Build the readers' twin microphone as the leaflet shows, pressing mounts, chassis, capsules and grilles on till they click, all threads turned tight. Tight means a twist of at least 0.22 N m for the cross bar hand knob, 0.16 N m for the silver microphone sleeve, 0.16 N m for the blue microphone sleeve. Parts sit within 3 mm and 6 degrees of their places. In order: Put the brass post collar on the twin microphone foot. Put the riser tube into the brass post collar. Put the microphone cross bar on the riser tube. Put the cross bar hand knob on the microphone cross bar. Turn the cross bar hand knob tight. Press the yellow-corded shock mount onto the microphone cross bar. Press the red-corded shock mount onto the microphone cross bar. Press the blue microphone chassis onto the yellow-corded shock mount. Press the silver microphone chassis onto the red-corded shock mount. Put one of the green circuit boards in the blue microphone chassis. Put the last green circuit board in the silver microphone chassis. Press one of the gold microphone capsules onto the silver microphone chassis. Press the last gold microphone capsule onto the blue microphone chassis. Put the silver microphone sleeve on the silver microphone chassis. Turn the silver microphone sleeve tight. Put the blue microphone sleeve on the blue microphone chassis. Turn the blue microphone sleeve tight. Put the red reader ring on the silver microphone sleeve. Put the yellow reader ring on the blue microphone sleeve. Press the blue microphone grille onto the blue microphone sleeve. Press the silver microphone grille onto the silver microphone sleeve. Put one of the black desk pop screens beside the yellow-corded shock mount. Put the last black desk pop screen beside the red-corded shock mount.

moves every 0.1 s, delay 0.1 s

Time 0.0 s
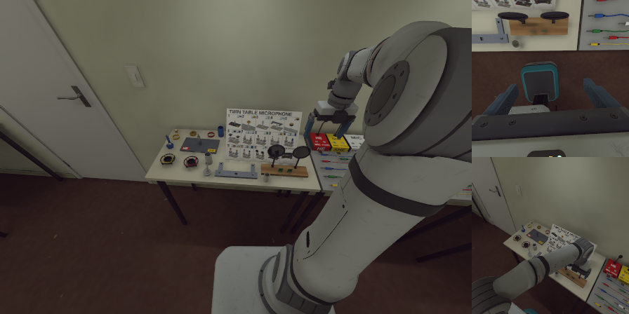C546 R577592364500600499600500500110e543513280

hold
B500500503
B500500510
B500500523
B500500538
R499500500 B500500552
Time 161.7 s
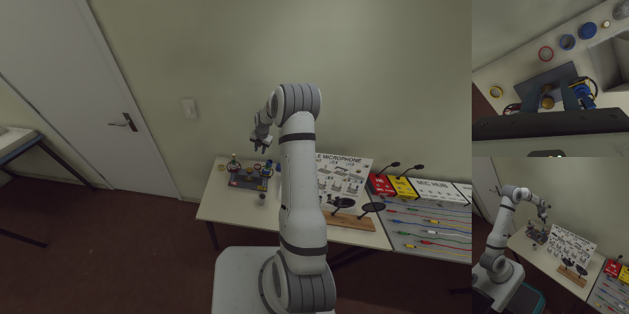C546 R537665416504600507584500446033e535548339

R544532509498514502500
R544530507498514502500
R541527504498513501500
R538524501499513501500
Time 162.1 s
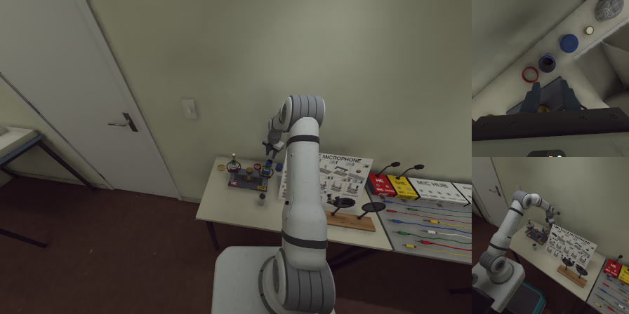C546 R554677419503600503571500430033e545558346

R537522498499512501500
R538521496500512501500
R539520494500512501500
R539519492500512501500
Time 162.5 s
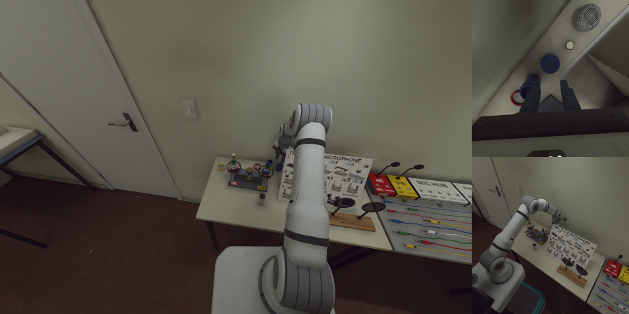C546 R570686418501600502558501419033e555565349

R538519491499512501500
R534520492499511500500
R523522495499508500500
R512520498500504500500
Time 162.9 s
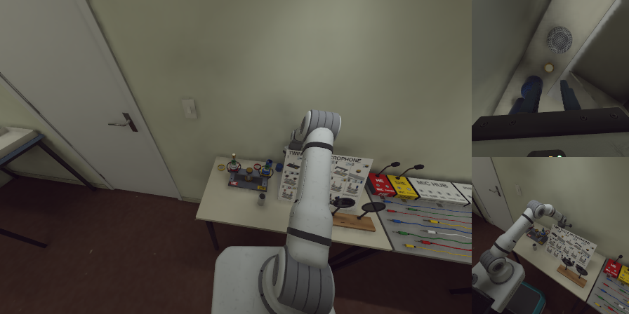C546 R583695415500600500545500411033e563572350

R504513499
R501505500
hold
hold
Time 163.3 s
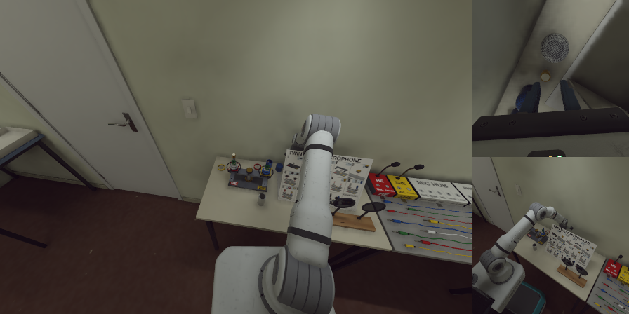C546 R584698415500600500544500410033e564574351

hold
hold
hold
R499499500
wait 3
R501502501500494501500
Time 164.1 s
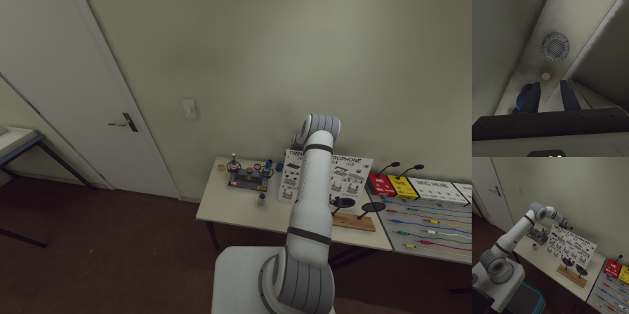C546 R584698415500600500544500410033e564574351

R502504502499487501500
R502507503499483501500
R502508504499482501500
R501511504499481502500
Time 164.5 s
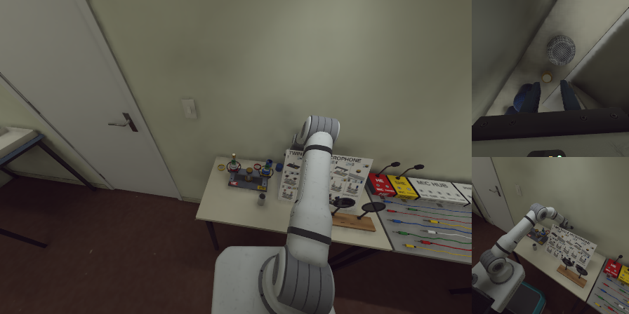C546 R584700416499600499560500420033e565578352

R501514504498482502500
R500518503498486502500
R499519501499491501500
R499513500500495500500
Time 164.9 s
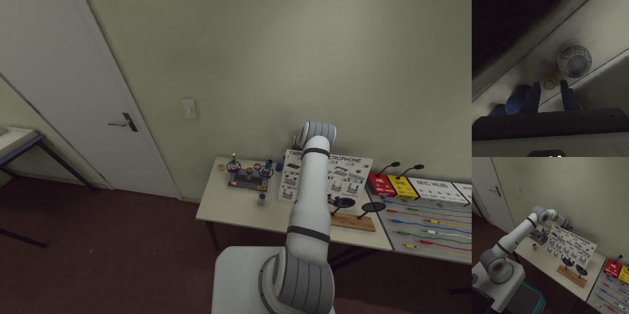C546 R585706418497600496576500435033e566585354

hold
R500500500500500500500
R500499499500500500477
hold
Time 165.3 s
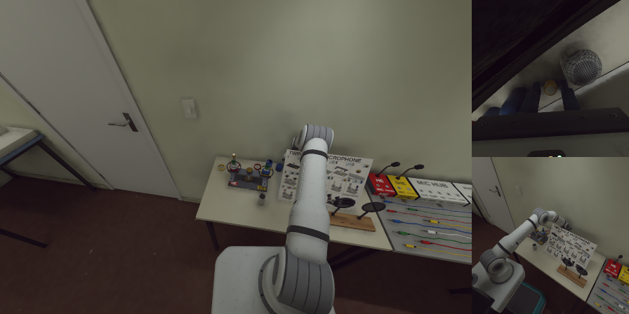C546 R584709418497600496578500437033e566586355

hold
R500500500
hold
hold
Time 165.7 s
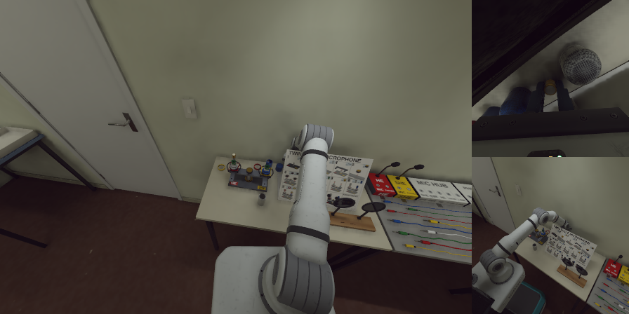C546 R584708418497600496578500437019e566586355

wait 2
R501492498500505500500
R501485496501511500500
R500479494501515499500
R499479494501518499500
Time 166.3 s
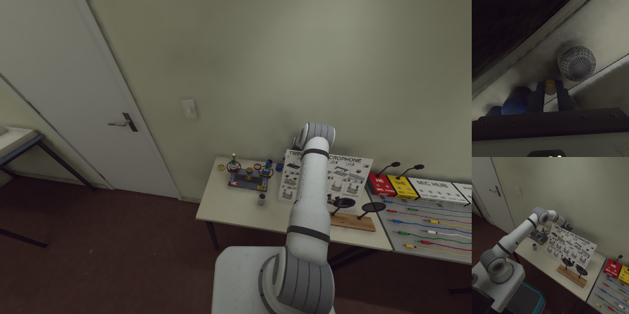C546 R585705417497600497572501430019e566581353

R495477497501519499500
R491474499501517499500
R485469501500510499500
R480467502499503500500
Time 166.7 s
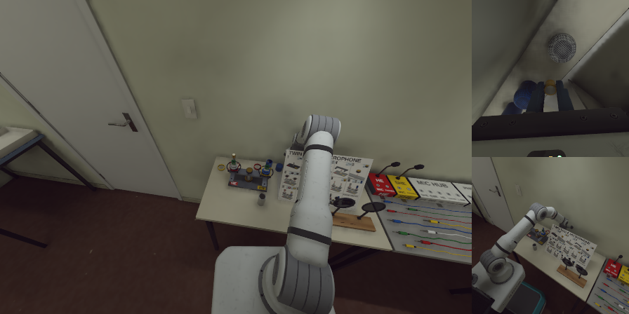C546 R582695416498600499553500415019e563571350

R478465503499495501500
R477465504499488502500
R477465504499484502500
R477465504498484502500
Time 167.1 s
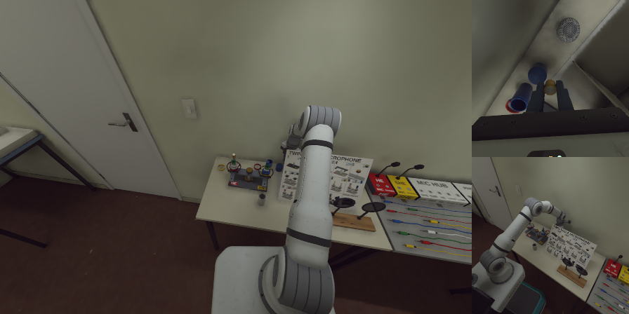C546 R573681417497600498560500420019e557562347

R477465502498484502500
R476465499498485502500
R475469493498487502500
R474472487499490501500
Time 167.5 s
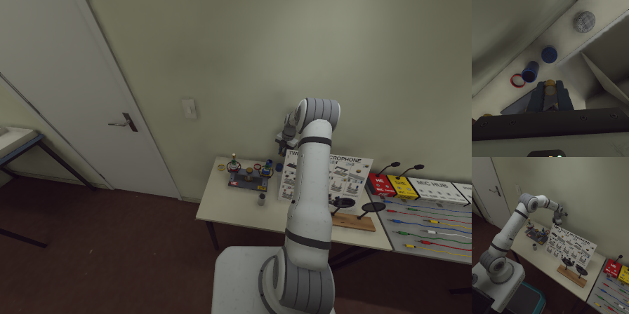C546 R564667417495600495576500435019e551555343

R471476478500493500500
R468477470501495500500
R466480463501497499500
R467483462501498499500
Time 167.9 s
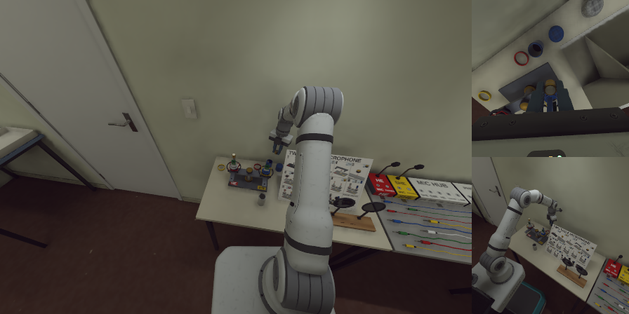C546 R552657408496600495582501443019e544542333

R473488468
R481492477
R490496487500500500500
hold
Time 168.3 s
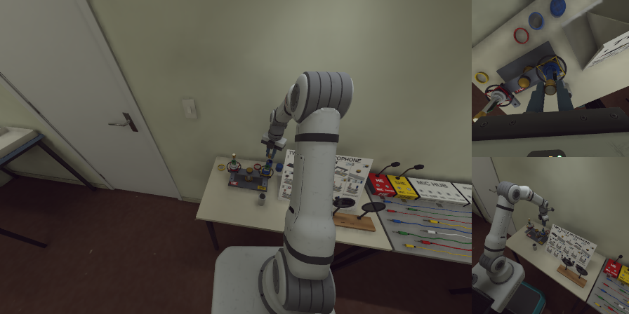C546 R542652396497600495583500444019e540534326

hold
hold
hold
hold
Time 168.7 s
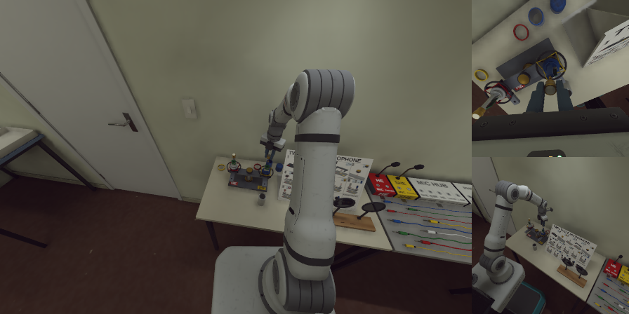C546 R541652395497600496583500444019e539534325

R500505500
R500509499
R499512499
R499510499
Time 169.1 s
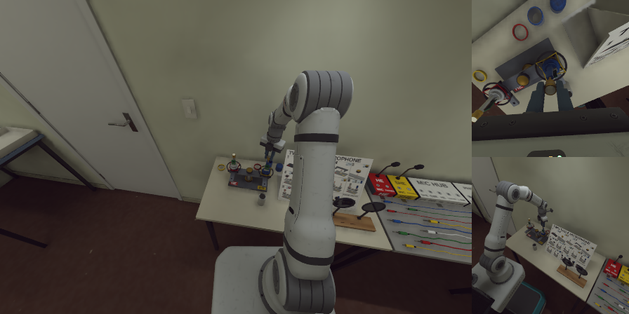C546 R541655395497600496583500444019e540535327

R501508499
R502505500
R502503501
R500501502
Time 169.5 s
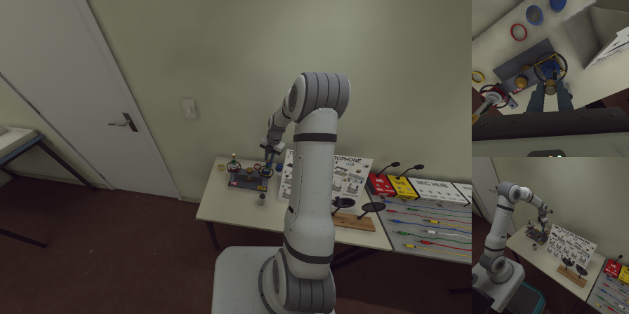C546 R541658395497600496583500444019e540536328

R499501502
R498502502
R498501499
R499501498
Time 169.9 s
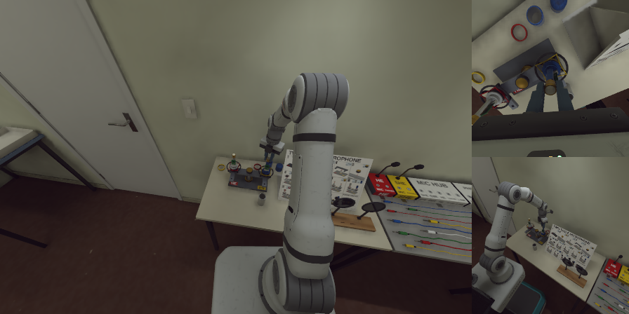C546 R541658395497600496583500444019e539536328

R501502498
R502502499
R501503501
R499503502
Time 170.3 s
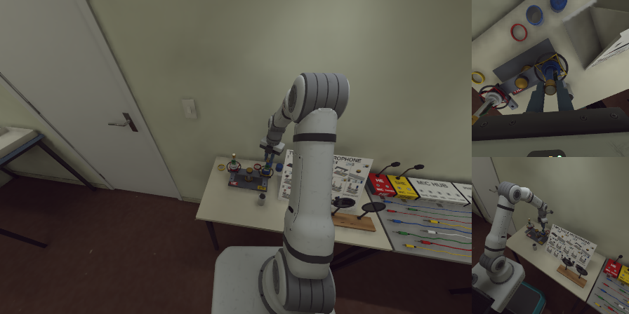C546 R541659395497600496583500444019e540537328

R499506501
R500510500
R500514500
R500518499
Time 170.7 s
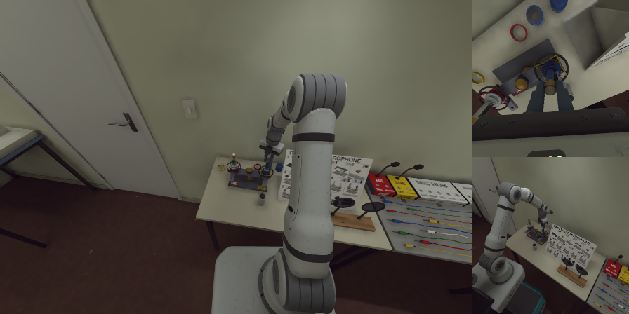C546 R541660396497600496583500444019e540538330

hold
R500516500
hold
hold
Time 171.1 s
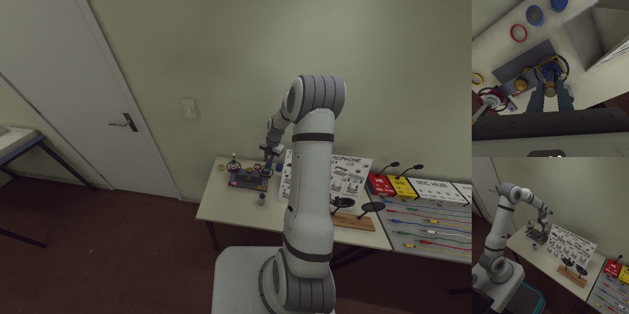C546 R541661396497600497583501444019e540538331

R500505499
R499499499
R500498499
hold
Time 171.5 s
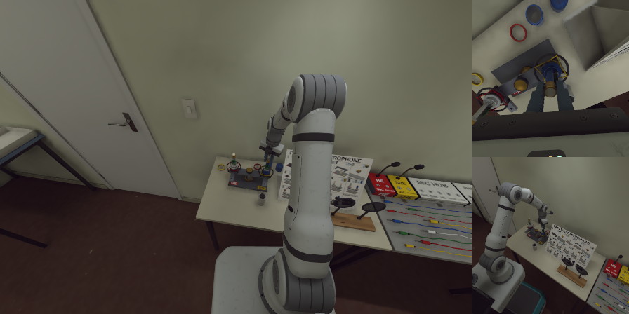C546 R541661395497600496583500444019e540537329

hold
R500498499500500500510
hold
hold
hold
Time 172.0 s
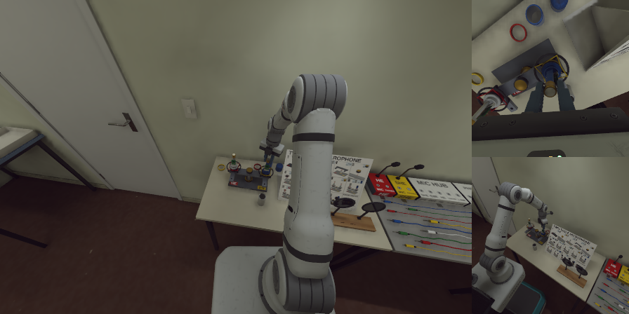C546 R541660395497600496583501444029e540537329

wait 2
R500500500
R500498500
R500491500
R500483499500499500500
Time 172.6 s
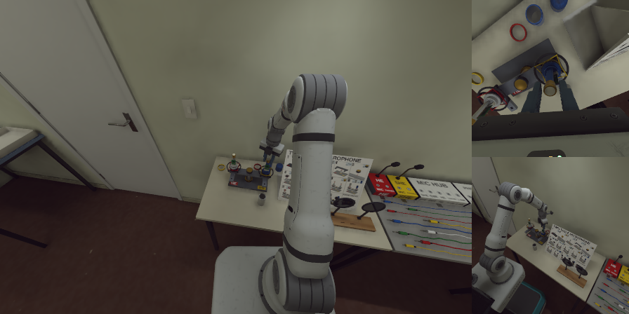C546 R541660395497600496583500444029e540537329

R499482495500495500500
R497486489499491500500
R495493479499486500500
R494497471499483500504
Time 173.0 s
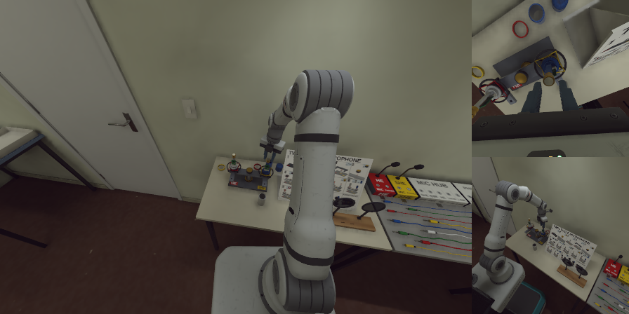C546 R540654392497600495587500452029e539533323

R493501465499481500500
R492505464499481500505
R492509465499480500500
R493513466499480500503
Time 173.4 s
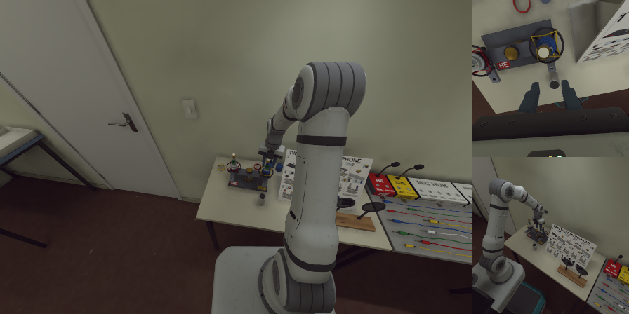C546 R538655378499600494597500476036e537528317

R494517468499481500500
R494520472499481500505
R494524476499481500500
R495527479498481500505
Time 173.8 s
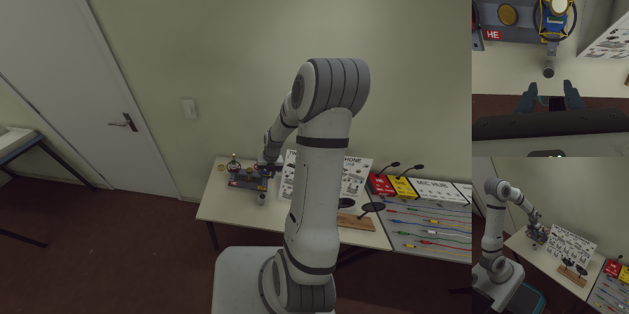C546 R535662366500600493600500504044e535527316

R497531484499481500500
R498533488499481500508
R498534494499481500500
R499532499499481499500
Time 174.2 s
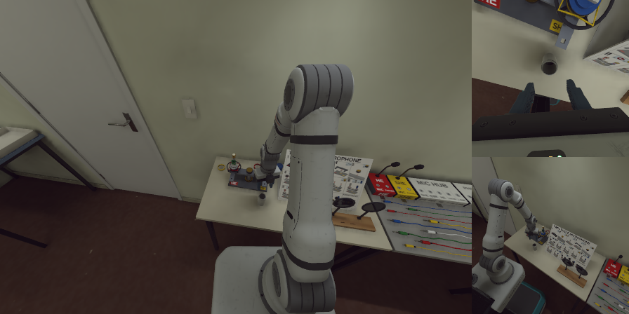C546 R534675359503600491595500531057e534533324

R500527502499484499500
R500520503500487500500
R500511502500492500500
R500504500
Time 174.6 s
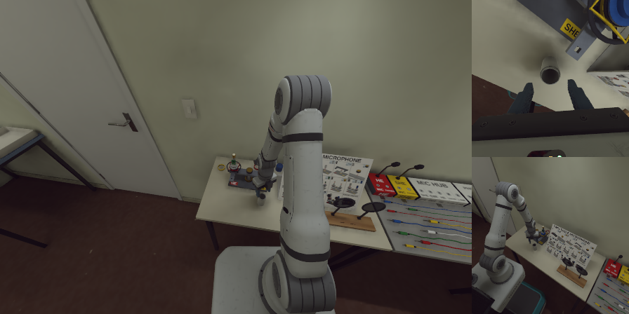C546 R534685360505599491586500551057e533539331

hold
hold
R500507500
R500515499
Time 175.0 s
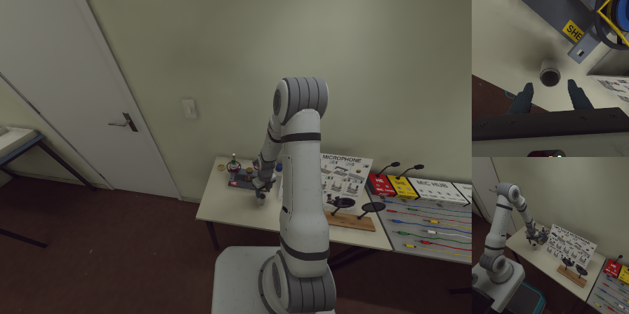C546 R534686360505599491586500552057e533540332

R500523499
R500526500
R500525500
R500520500
